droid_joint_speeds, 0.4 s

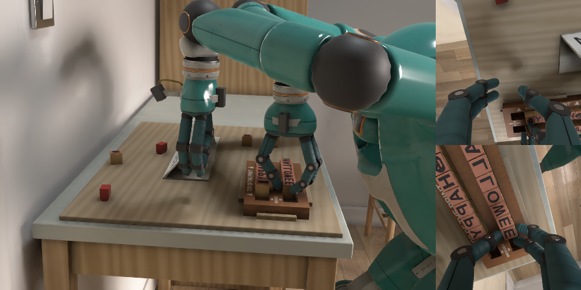R joints 139 14 -82 87 108 -82 -51, 349 185 49, -3 1 -100, -88 47 4, 19, tips 0 -18 145, 12 20 147, -12 15 145. L joints 119 73 -70 106 -78 96 -48, 508 196 88, 1 0 -100, -34 -94 -1, 31, tips 0 25 146, 12 -23 147, -12 -23 146. Torso joints 322. Base. Camera 559 1097 382, -9 -96 -28, -100 8 3

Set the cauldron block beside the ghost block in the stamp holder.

[0.05, 0.15, 0.05, 0.07, 0.07, -0.07, 0.13, 0.77, 0.000, -0.010, 0.000, 0.000, 0.006, 0.000, 0.000, 0.011, 0.003, 0.00, 0.00, 0.00, 0.00, 0.00, 0.00, 0.00, 0.75, 0.000, 0.000, 0.000, 0.000, 0.000, 0.000, 0.000, 0.000, 0.000, 0.000, 0.000, 0.000, 0.000]
